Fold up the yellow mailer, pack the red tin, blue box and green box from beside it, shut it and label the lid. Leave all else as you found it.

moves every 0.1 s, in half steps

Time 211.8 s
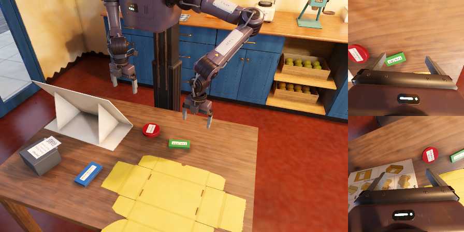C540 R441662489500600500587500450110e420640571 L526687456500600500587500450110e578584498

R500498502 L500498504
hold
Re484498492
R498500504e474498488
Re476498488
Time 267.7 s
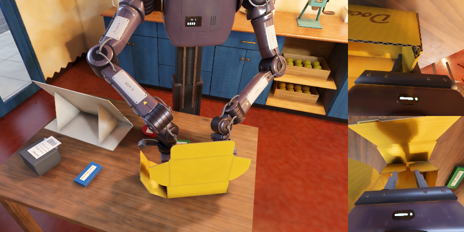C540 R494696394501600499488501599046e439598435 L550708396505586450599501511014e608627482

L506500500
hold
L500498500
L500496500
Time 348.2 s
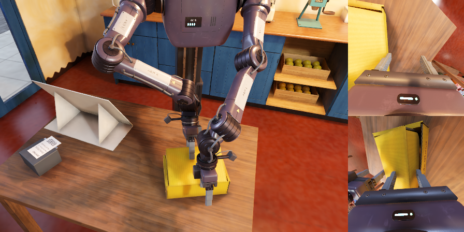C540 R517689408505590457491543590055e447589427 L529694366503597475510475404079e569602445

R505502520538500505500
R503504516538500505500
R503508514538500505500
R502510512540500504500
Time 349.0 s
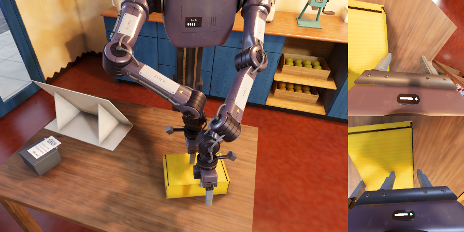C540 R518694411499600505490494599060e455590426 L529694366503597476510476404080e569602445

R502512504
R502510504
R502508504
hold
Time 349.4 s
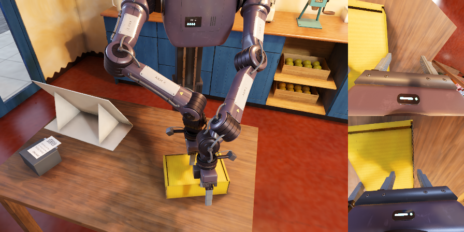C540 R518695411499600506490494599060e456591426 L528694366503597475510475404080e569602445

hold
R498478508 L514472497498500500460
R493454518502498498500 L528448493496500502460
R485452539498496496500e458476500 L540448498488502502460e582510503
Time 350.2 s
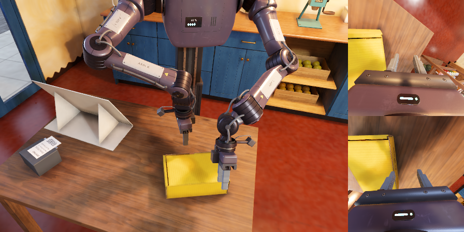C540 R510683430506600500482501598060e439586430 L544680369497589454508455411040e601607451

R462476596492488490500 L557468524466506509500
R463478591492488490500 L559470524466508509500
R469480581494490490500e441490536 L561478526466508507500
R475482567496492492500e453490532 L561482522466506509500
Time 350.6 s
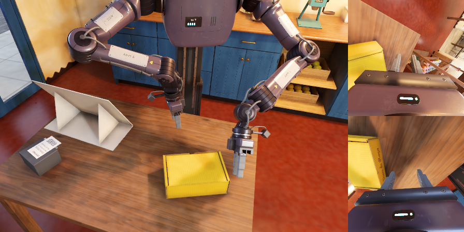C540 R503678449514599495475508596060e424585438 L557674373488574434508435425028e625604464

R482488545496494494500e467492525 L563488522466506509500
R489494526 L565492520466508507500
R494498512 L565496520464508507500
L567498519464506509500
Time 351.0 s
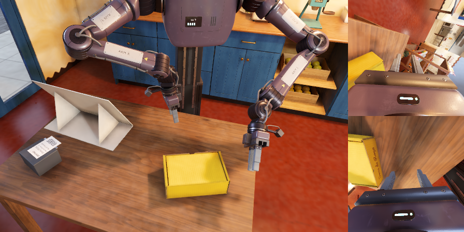C540 R501677454516599494473510596060e419584442 L571673378480555419509418443028e638600477

L567498521464506509500
L567496521464506507500
L567496523466506507500
L563498522468504507500e503508520
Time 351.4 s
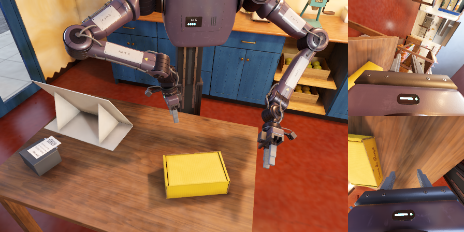C540 R501677454516599494473510596060e419584442 L586672382473531409513407464028e642600486

L555498520470504507500
L545496516474504507500
L530496511482502505500
L516498507490502502500
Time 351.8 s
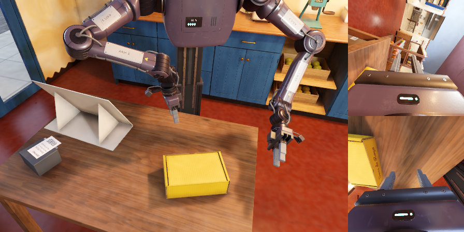C540 R501677454516599494473510596060e419584442 L595672385470515406516403479028e641602489

L506498504
hold
L498498502
hold
R500498502
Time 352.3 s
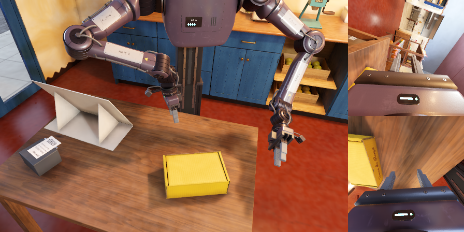C540 R501677454516599494473510596060e419584442 L595672385470514406516403480028e641603489

hold
L498500500
L496500498
hold
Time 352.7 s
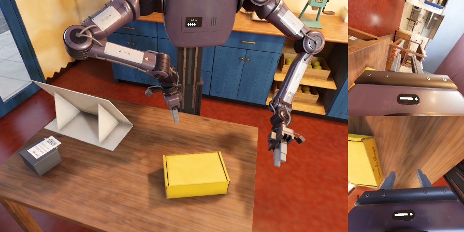C540 R501677454516599494473510596060e420584442 L595672385470514406516403480028e641603489

hold
hold
hold
B500499496
B500498488
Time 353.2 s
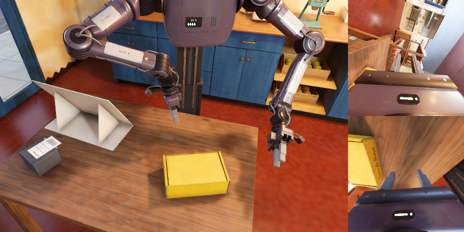C540 R500677454516599494474510596060e419584442 L594672384469514406516403480028e640603489

B500497480
B500496472
B500495465
B500494458
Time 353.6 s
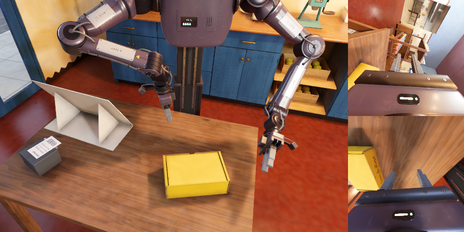C540 R493677456515599493483510598060e412584451 L579672378460514409514403479028e636603479

B500493453
B500492446
B499491440
B499491435
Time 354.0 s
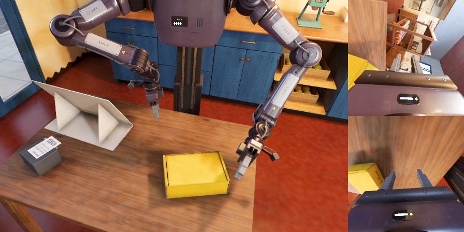C540 R479677462513599490500510600060e399584469 L551672370445514417510403476028e625603461

B499490431
B500489427
B499489423
B499489420
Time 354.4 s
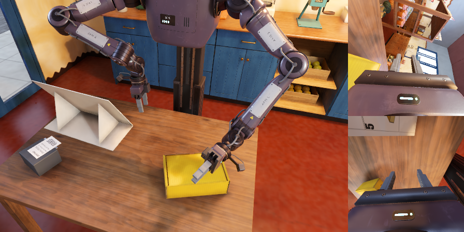C540 R462677473511599487522510597060e387584498 L512672367428514432504403475028e605603440

B499488419
B500488419
B499488418
B499488418
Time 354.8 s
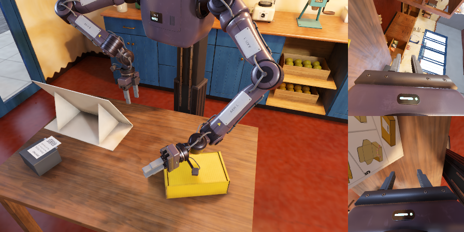C540 R448677490507599485546510588060e381584532 L469672375413514452498403474028e578603422

B499488419
B499489421
B499489424
B500490427
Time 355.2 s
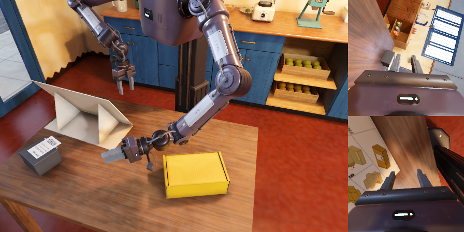C540 R438677508504599484566510575060e383584566 L432672392405514474492403476028e548603411

B500490431
B499491436
B499491441
B500492447
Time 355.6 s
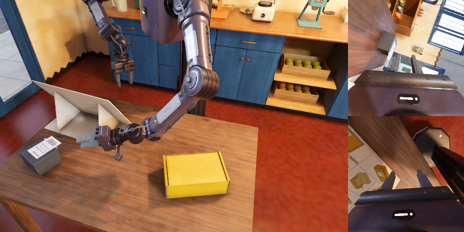C540 R434677524500599483579510561060e391584593 L405672412401514493488403478028e522603408

B500493453
B500495459
B500496466
B500496474
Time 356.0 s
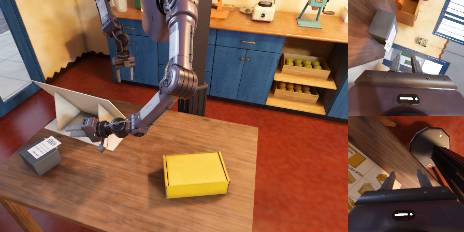C540 R433677534499599483585510552060e399584609 L392672425401514503485403479028e505603409

B500497482
B500498489
hold
hold
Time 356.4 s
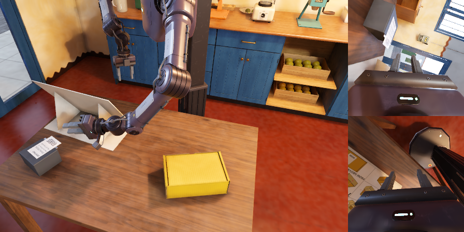C540 R433677537498599483587510549060e402584613 L388672430401514507484403480028e500603410

hold
L502498500
hold
hold
L491532506
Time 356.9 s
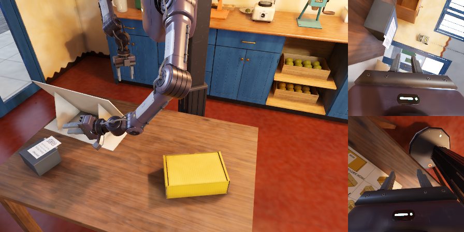C540 R433677537498599483587510549060e402584613 L388672429401514507484403480028e501603410

L480564510
L473574513
L471566510
L473550511
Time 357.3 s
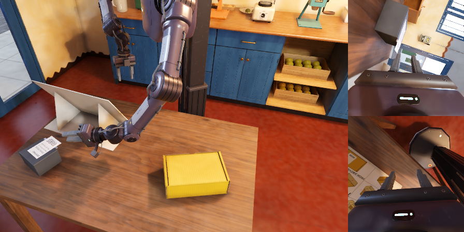C540 R433677537498599483587510549060e402584613 L382687431401514507485403480028e493615420

L478536510
L483522505
L491514504
hold
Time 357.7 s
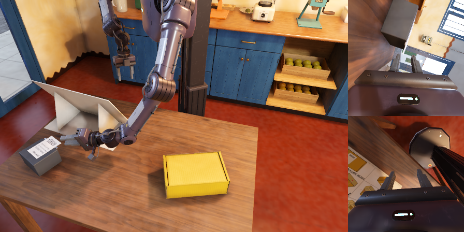C540 R433677537498599483587510549060e402584613 L378693433401514507485403480028e488620427

hold
hold
hold
L481502504
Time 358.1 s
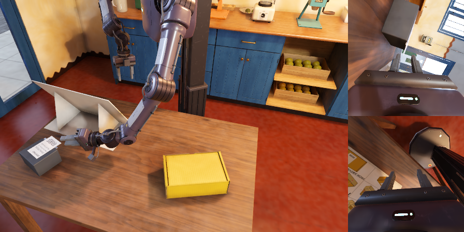C540 R433677537498599483587510549060e402584613 L378693433401514507484403480028e488620428

L463506509
L459504512
L463504511
L472504509
